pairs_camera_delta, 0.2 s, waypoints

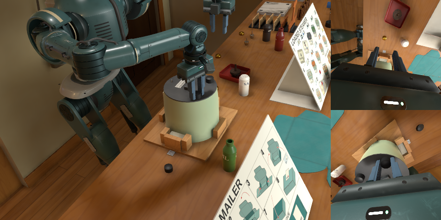R 102 -54 1015, 10 79 60, -79 43 -44, 26. L 212 -320 1238, 10 79 60, 86 24 -46, 38. Base. Camera 761, -10 -80 -60

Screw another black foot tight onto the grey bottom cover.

R: rotation rx=+0.0 ry=-0.4 rz=-0.3 grip=+12 | L: position x=+0 y=+0 z=+0 | base forward=+0 left=+0 turn_left=+0.0
